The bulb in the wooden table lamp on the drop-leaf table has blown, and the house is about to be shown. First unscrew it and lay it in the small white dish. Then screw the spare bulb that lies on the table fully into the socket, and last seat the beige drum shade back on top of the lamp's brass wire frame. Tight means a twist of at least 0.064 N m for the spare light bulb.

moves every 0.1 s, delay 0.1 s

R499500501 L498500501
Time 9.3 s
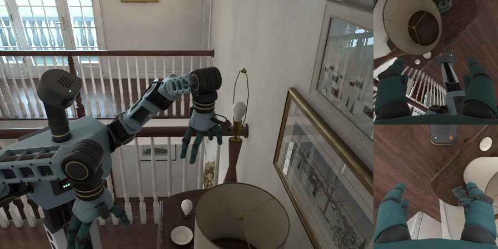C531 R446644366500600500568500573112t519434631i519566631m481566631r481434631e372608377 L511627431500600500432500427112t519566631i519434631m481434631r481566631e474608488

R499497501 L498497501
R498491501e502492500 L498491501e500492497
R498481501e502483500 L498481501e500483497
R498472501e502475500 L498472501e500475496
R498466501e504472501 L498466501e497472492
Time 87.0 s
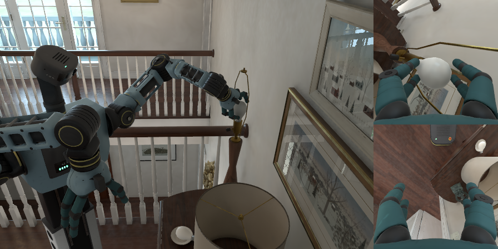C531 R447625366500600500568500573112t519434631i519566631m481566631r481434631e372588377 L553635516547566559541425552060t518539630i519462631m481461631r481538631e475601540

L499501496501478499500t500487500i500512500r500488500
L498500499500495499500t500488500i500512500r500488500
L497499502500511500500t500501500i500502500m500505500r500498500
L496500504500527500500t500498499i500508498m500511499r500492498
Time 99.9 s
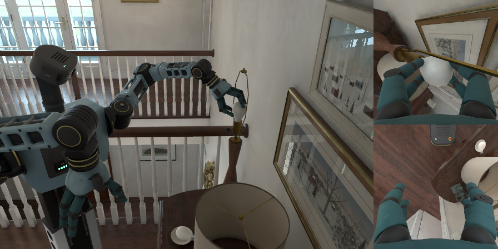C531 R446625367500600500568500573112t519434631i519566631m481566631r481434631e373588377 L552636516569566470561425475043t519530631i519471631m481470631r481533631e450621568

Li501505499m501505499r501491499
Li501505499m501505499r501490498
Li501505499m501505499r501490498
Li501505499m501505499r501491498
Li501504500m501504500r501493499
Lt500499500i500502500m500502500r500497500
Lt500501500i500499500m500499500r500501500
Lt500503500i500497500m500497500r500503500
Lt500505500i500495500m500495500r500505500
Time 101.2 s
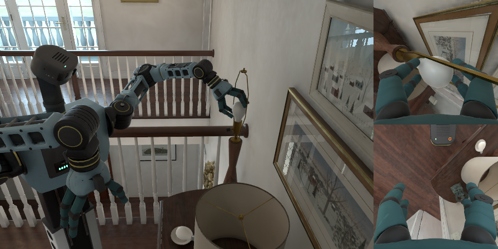C531 R447625366500600500568500573112t519434631i519566631m481566631r481434631e372588377 L553636516569565468559424473065t519541631i519459631m481459631r481541631e450622569

Lm500501500
L498499500
hold
hold
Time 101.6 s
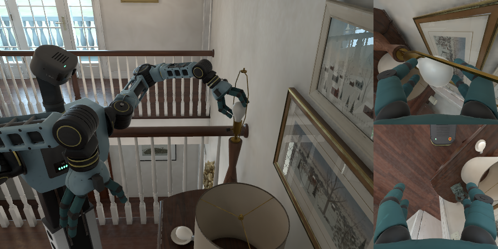C531 R446625366500600500568500573112t519434631i519566631m481566631r481434631e373588377 L552636516569565468559424473066t519541631i519458631m481459631r481541631e450622569

hold
L495496500500498500500
L491493501501496500500
L485488502501492500500
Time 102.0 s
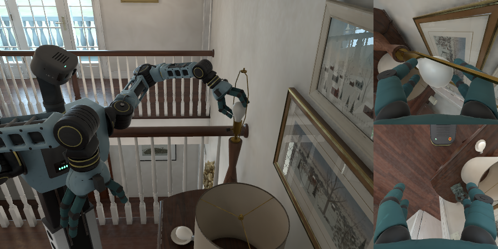C531 R447625366500600500568500573112t519434631i519566631m481566631r481434631e372588377 L552636516569565469560424474066t519541631i519458631m481459631r481541631e449621569

L478482503501489500500
L470475505500487500500
L463469506499487500500
L460469503495487502500
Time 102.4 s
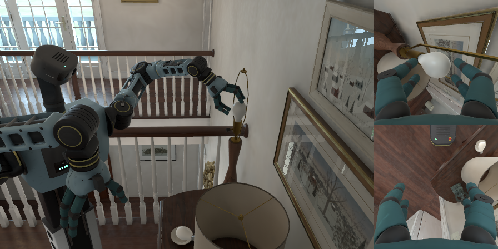C531 R447625366500600500568500573112t519434631i519566631m481566631r481434631e372588377 L546630517572565478562424480066t519541631i519458631m481459631r481541631e443618569

L460475496490486505500t500494500i500506500m500506500r500494500e485496501
L467489484481482509500t500488500i500512500m500512500r500488500e494497500
L475504471473476512500t500488500i500512500m500512500r500488500e502495498
L484520458464470516500t500498500i500504500m500504500r500496500
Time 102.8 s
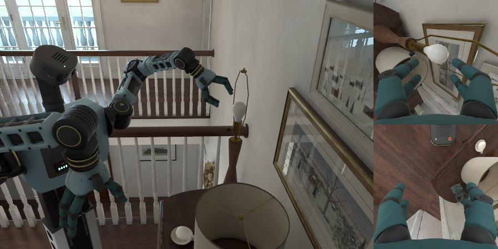C531 R446625367500600500568500573112t519434631i519566631m481566631r481434631e373588377 L534623515572567482568427502051t519533631i519465631m481466631r481534631e439616569

L490531449459465518500t500494499i500510498m500510498r500491498
L492538445455462520500t500498500i500502500m500502500r500497500
L492541443455460522500t500494499i500508499m500508499r500491498
L491541444455458523500t500500501i500499501m500499501r500501501
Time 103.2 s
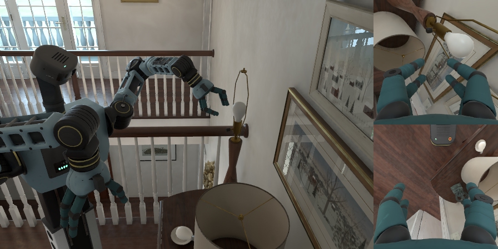C531 R447625366500600500568500573112t519434631i519566631m481566631r481434631e373588377 L531633499567571478568454557039t519528631i519473630m481473630r481527631e446612566

L491541444457458524500
L490542444458457525500r500503501
L490543445459456525500
L488543446461455526500
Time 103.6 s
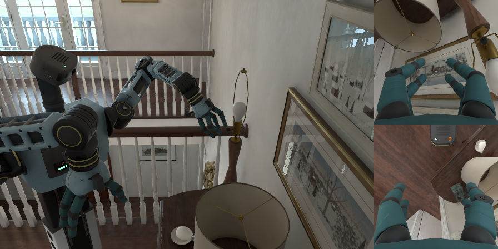C531 R446625367500600500568500573112t519434631i519566631m481566631r481434631e373588377 L529647481559576473536505593039t519528631i519472631m481473631r481528631e459612561

L488542448463455526500
L487537453467459524500e550537476
L488532460472464521500e544543477
L490528466476467519500e532523478
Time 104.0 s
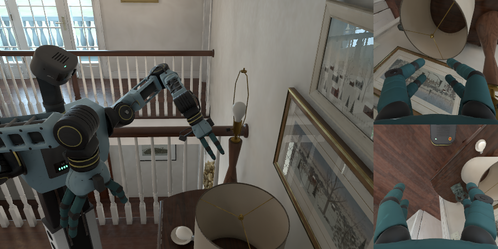C531 R447625366500600500568500573112t519434631i519566631m481566631r481434631e372588377 L526660464552579469483545588039t519528631i519472631m481473631r481528631e476622554

L489530466475464521500e522492473
L486535461473458524500
L482539454471454527500
L479542450471452528500
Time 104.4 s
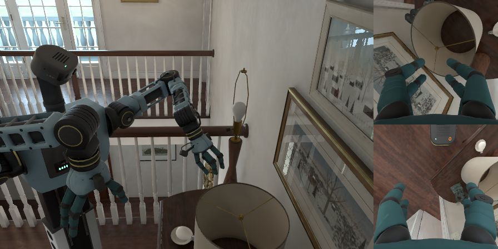C531 R447625367500600500568500573112t519434631i519566631m481566631r481434631e372588377 L523671453547582468439557555040t519528631i519472631m481473631r481528631e483616543

L479543451472451529500
L479542453474451529500
L479541456476451528500
L479539459478453527500
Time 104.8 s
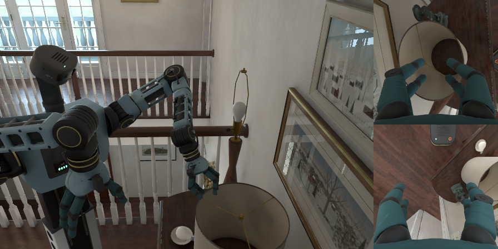C531 R446625366500600500568500573112t519434631i519566631m481566631r481434631e372588377 L517685437539586466409540496040t519528631i519472631m481473631r481528631e489610525

L480535464481457524500
L482530469484463521500
L486522476488471516500
L490516483491479512500
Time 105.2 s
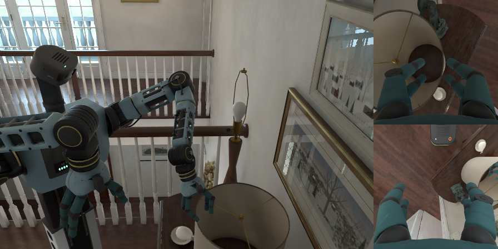C531 R446625366500600500568500573112t519434631i519566631m481566631r481434631e372588377 L511696426532588465416510447040t519528631i519472631m481473631r481528631e494612511

L494509490494488507500
hold
L498500499499498501500
hold
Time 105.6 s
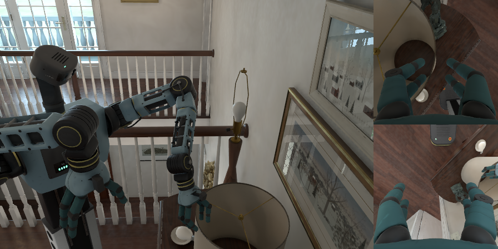C531 R446625366500600500568500573112t519434631i519566631m481566631r481434631e372588377 L510700422530588464424500435040t519528631i519472631m481473631r481528631e494613509

hold
hold
hold
L499500501
hold
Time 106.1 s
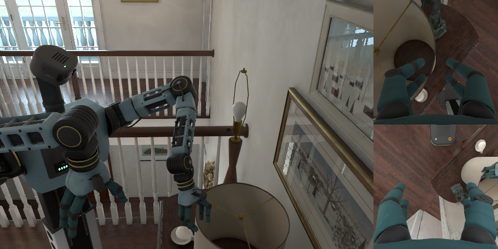C531 R446625366500600500568500573112t519434631i519566631m481566631r481434631e372588377 L510700422530588465424500435040t519528631i519472631m481473631r481528631e494613508

L500500501
hold
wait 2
L497501504500503500500
L496503507500506500500t500498500i500501500m500501500r500499500
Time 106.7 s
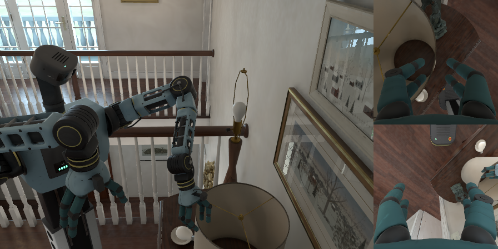C531 R446625366500600500568500573112t519434631i519566631m481566631r481434631e372588377 L510700422530588465424500435040t519528631i519472631m481473631r481528631e494613509

L495507513500511500500t500495499i500507499m500506499r500493499
L495511517499515500500t500498500i500503500m500502500r500497500
L496518519499518500500t500496499i500506499m500506499r500494499
L498524518499519500500t499500500i500500501m500500501r500500501
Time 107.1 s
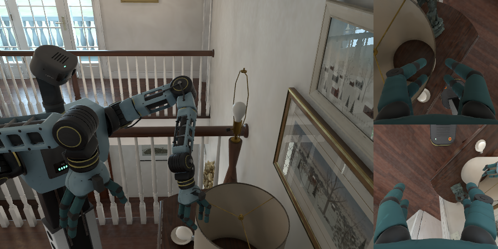C531 R446625366500600500568500573112t519434631i519566631m481566631r481434631e372588377 L509702426526588461416500445033t519525631i519476631m481476631r481524631e495616515

L499529512500517500500t500496499i500505499m500505499r500495499e503510503
L501531506500514500500t500501500i500499500m500499500r500500501e503505490
L502530499501509499500t500496499i500506498m500506498r500493498e504503481
L502527495500506499500t500501500i500499500m500499500r500501500
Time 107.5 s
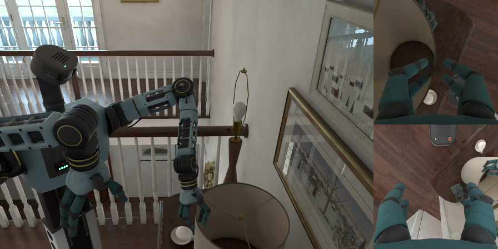C531 R447625367500600500568500573112t519434631i519566631m481566631r481434631e372588377 L509712429518588456408500461028t519523631i519478631m481478630r481521631e496618515

L502524493t500497499i500506499m500506499r500494498
L501521492500502500500t500499501i500500501m500500501r500501501
L501518493t500498500i500503500m500503500r500496500
L501515493t500499501i500498501m500498501r500502501
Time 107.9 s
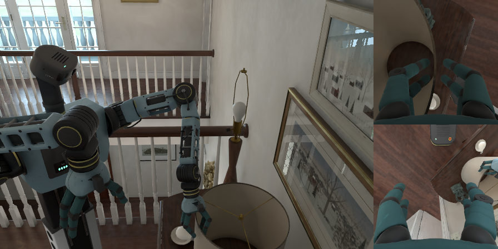C531 R446625366500600500568500573112t519434631i519566631m481566631r481434631e372588377 L510720427516588456406500465023t519521630i519481630m481481630r481518630e497622509

L501511495t500497499i500505499m500505499r500496499
L500507496t500500501i500498501m500498501r500503501
Lm500498501
Li500497501
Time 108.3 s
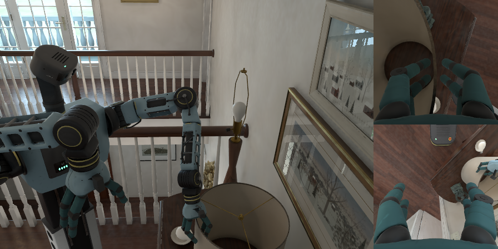C531 R446625366500600500568500573112t519434631i519566631m481566631r481434631e372588377 L511724425516588456406500465021t519519631i519482631m481482631r481518631e498624506

hold
hold
Lt500494500i500505500m500505500r500494500
hold
Lt500494500i500505500m500506500r500494500
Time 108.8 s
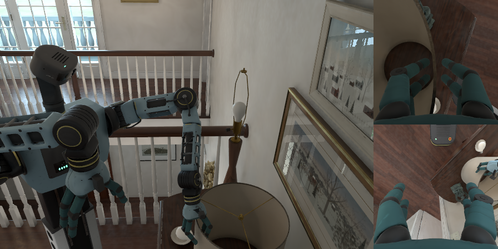C531 R446625366500600500568500573112t519434631i519566631m481566631r481434631e372588377 L511724425516588456406500465016t519516632i519483631m481483631r481516631e498624506

Lt500494500i500505500m500506500r500494500
L498499501t500494500i500505500m500505500r500494500
Lt500494500i500505500m500506500r500494500
Lt500494500i500505500m500506500r500494500
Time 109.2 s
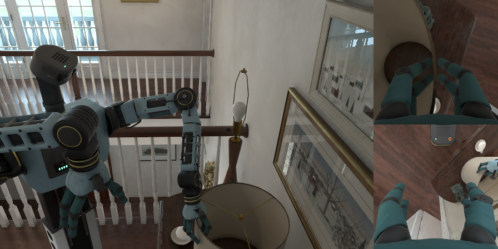C531 R446625366500600500568500573112t519434631i519566631m481566631r481434631e372588377 L511724425516588456406500465004t519509632i519488631m481489631r481510631e498624506

Lt500497499i500502499m500501499
Lt500492495i500513493m500513493r500487493
Lt500480487i500531480m500531479r500471479
Lt500471478i500542464m500542463r500459462
Lt500471478i500543462m500543461r500459461
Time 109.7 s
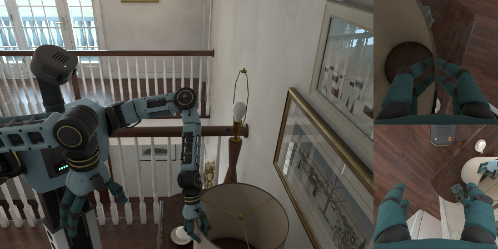C531 R446625366500600500568500573112t519434631i519566631m481566631r481434631e372588377 L510724425516588456406500465000t519504629i519492630m481493630r481505630e498624506

Lm500542462
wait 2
L499496500500500498500
L498492500501500496500
L498486500502500494500
L497480500502500492500
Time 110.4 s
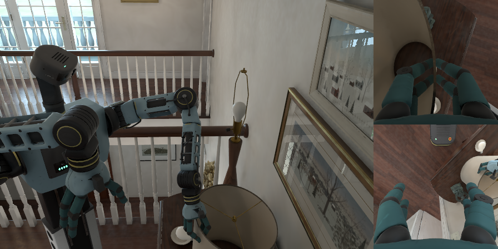C531 R447625366500600500568500573112t519434631i519566631m481566631r481434631e372588377 L511723425518588457406502465000t519503629i519492630m481493630r481505630e497623507

L497475500503500490500
L496469500503500489500t500473480
L495464499502501489500
L493455497501502489500
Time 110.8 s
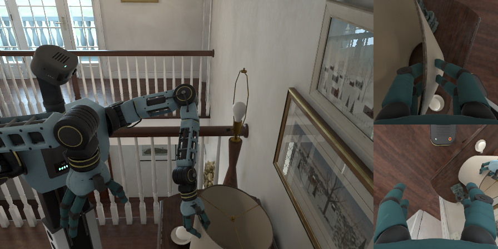C531 R447625366500600500568500573112t519434631i519566631m481566631r481434631e372588377 L510715425526588459407512465000t519503628i519491630m481494630r481505630e496619508

L491447496500503489500t499474481i500543460
L488439496500504490500
L485434498500505490500
L482430500500506490500
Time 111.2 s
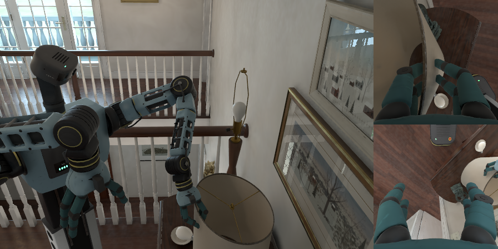C531 R447625366500600500568500573112t519434631i519566631m481566631r481434631e372588377 L508698424533584458407521468000t519503628i519492630m481494630r481505630e493610513

L481429502499507489500
L480428505499507489500
L479429507499507489500
L479429509500507489500t500475482i500543461r500459461
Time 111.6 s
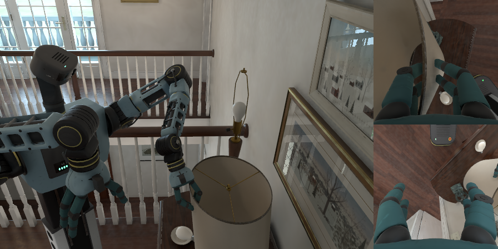C531 R446625366500600500568500573112t519434631i519566631m481566631r481434631e372588377 L502676424538580454408529475000t518503628i519492630m481494630r481505630e487603522

L479430510500507489500
L479430512500507489500
L478430513499507489500
L478430515499507490500
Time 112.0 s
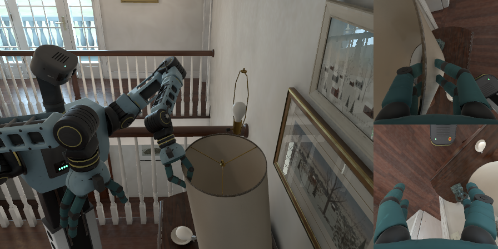C531 R447625366500600500568500573112t519434631i519566631m481566631r481434631e372588377 L496653428542576451410538482000t519503628i519492630m481494630r481506630e480599531

L477430516498506490500
L478431518498506490500
L477431520498506489500
L478432521498506489500
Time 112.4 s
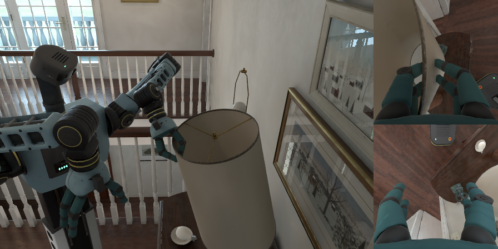C531 R446625366500600500568500573112t519434631i519566631m481566631r481434631e372588377 L490631433545571446412546487000t519503628i519492630m481494630r481506630e475598539

L478432522498506489500t500475483i500543460m500540463r500459460
L478433524498506489500
L478433525498506489500e487497510
L478433526498506489500e488497508
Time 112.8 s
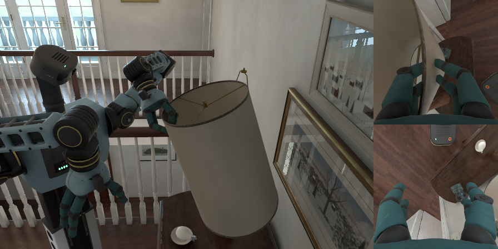C531 R446625366500600500568500573112t519434631i519566631m481566631r481434631e372588377 L483610440548565442416554492000t519503628i519492630m481494630r481506630e470598544

L478433528498506489500
L478434529498506488500
L478435530498505488500
L477436532497505487500
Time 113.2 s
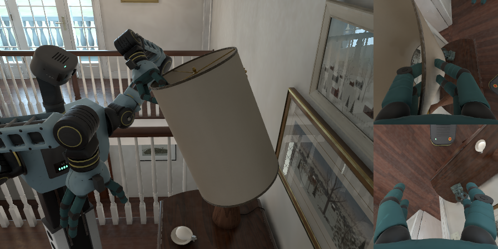C531 R447625366500600500568500573112t519434631i519566631m481566631r481434631e373588377 L477589449550560437422562496000t519503628i519492630m481495629r481506630e466596546

L477436533497505487500
L476438536497504487500
L476440538497503487500
L475443540497502487500
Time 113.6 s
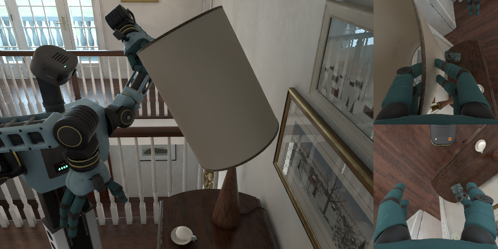C531 R446625366500600500568500573112t519434631i519566631m481566631r481434631e373588377 L470569459553552433429570499000t519503628i519492630m481495629r481506630e459593547

L474445543497501487500e482491502
L474451547497499487500t499476484i500543459
L474459551496496487500
L476472555497492489500
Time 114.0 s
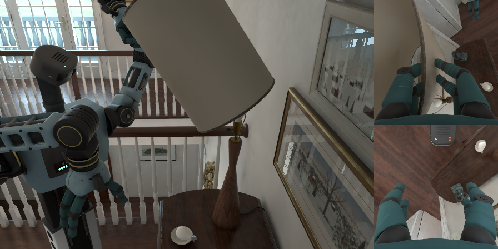C531 R446625366500600500568500573112t519434631i519566631m481566631r481434631e373588377 L463552473558544432438578497000t519503629i519492630m481495629r481506630e453590548

L481485556497489491500
L490500554498486496500e484512519
L501513548498485501500e486518522
L513523538499485505500e489521523
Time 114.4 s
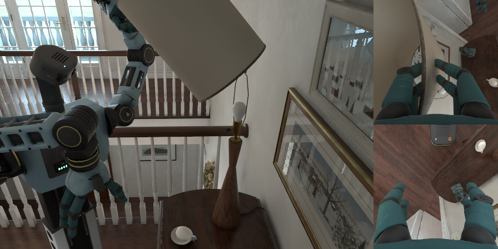C531 R446625366500600500568500573112t519434631i519566631m481566631r481434631e373588377 L457548491569538438444582488000t519503629i519492630m481495629r481506630e447593553

L522527529500487509500e493521520
L527528520501489511500e496519516
L530527513502492513500e498517513
L531526509502494513500e498514511
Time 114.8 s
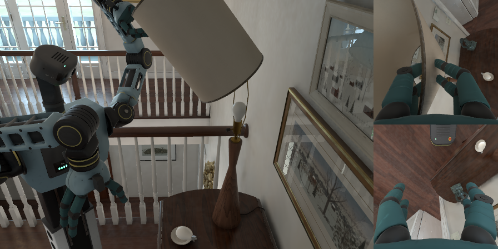C531 R447625367500600500568500573112t519434631i519566631m481566631r481434631e373589377 L465557501572546448437575480000t519503629i519492630m481495629r481506630e446599559

L532525506502495514500e498512509
L533524505502496514500e497510508
L534524504502497514500i500543458m500539464r500458460e496507506
L535524503502498514500e501505503
